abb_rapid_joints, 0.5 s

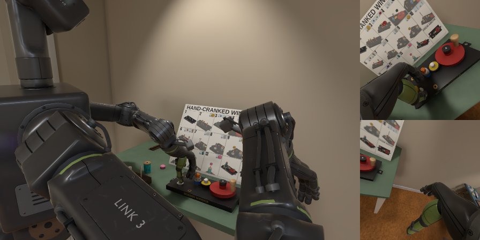R joints 40 76 -29 125 64 -79 42, 433 -334 967, -1 0 -100, 100 1 -1, 96, tips 15 -12 123, 21 106 124, 4 106 125, -13 107 122, -28 104 102. L joints 73 23 -89 116 39 -102 105, 437 45 857, -1 0 -100, -96 -28 1, 28, tips 15 -25 124, 24 -67 125, 6 -69 125, -9 -41 64, -22 -39 59. Torso joints 379. Base. Camera 17 -589 1264, 52 82 -24, 85 -53 -1
T_ROB_R: MoveAbsJ [40.3,75.9,-28.6,125.4,63.9,-78.7,41.8], vmax, fine, tool0;
T_ROB_R: g_MoveTo 96.0;
T_ROB_R: Set_thumb [15.0,-12.1,123.1];
T_ROB_R: Set_index [21.1,105.7,124.2];
T_ROB_R: Set_middle [4.0,106.4,125.3];
T_ROB_R: Set_ring [-12.5,106.7,121.6];
T_ROB_R: Set_little [-28.1,104.4,102.2];
T_ROB_L: MoveAbsJ [73.5,23.2,-89.4,116.2,38.6,-102.3,104.7], vmax, fine, tool0;
T_ROB_L: g_MoveTo 27.9;
T_ROB_L: Set_thumb [14.6,-24.8,124.2];
T_ROB_L: Set_index [23.7,-66.6,125.0];
T_ROB_L: Set_middle [6.4,-68.8,125.4];
T_ROB_L: Set_ring [-9.5,-40.8,64.5];
T_ROB_L: Set_little [-21.7,-39.4,58.8];
Set_torso [379.5];
Set_base [0.0,0.0,0.0];

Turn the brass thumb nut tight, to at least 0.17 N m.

T_ROB_R: MoveAbsJ [40.4,75.6,-28.7,125.3,63.8,-79.0,41.7], vmax, fine, tool0;
T_ROB_R: Set_thumb [14.9,-12.0,123.1];
T_ROB_R: Set_index [21.1,105.6,124.3];
T_ROB_R: Set_ring [-12.6,106.7,121.6];
T_ROB_R: Set_little [-28.2,104.3,102.2];
T_ROB_L: MoveAbsJ [72.5,32.0,-88.8,122.5,37.6,-100.5,102.9], vmax, fine, tool0;
T_ROB_L: g_MoveTo 28.1;
T_ROB_L: Set_thumb [14.3,-26.4,123.9];
T_ROB_L: Set_index [23.7,-68.5,125.0];
T_ROB_L: Set_ring [-9.5,-40.8,65.4];
T_ROB_L: Set_little [-21.6,-39.4,59.0];
Set_base [-0.1,-0.1,0.0];
